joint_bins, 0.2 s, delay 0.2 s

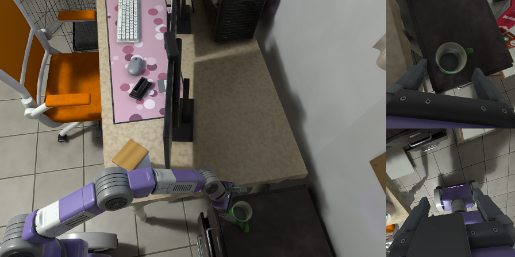R joints -39 35 -12 74 -11 81 30, 463 6 330, 0 0 -100, 0 -100 0, 94. L joints 8 53 -9 62 15 33 132, 699 274 134, 54 -20 -82, -35 -94 0, 94. Torso joints 31. Camera 460 48 1209, 8 46 -88, 100 -6 6

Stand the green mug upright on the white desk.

128 128 128 128 128 128 128 255 128 136 128 119 129 128 129 255 128
